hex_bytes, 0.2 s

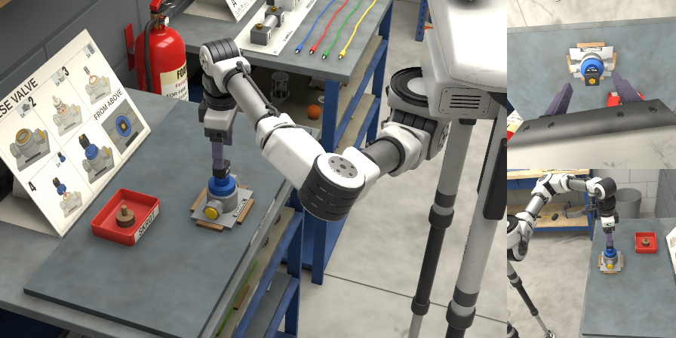R -62 942 1249, 0 100 0, -19 0 -98, 74. Base. Camera 1997, 0 62 78, 100 0 0

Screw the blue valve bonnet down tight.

92980F65B800800800531800800800
